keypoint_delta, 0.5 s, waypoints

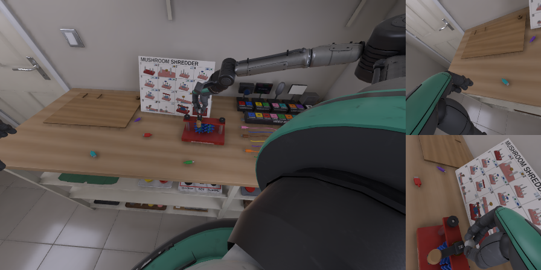R -5 367 489, -2 100 0, -66 -2 75, 7, tips 15 34 124, 24 55 125, 6 56 125, -10 43 56, -22 42 51. L -435 245 182, 0 100 0, 60 0 -80, 96, tips 15 12 123, 21 -106 124, 4 -106 125, -13 -107 122, -28 -104 102. Base. Head -37 46. Camera 525, 2 74 67, 100 -2 0

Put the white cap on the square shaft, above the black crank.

R498507498495500505505500495t502514495i498493497m500495497r500499500l500500500 L500500500 E500499
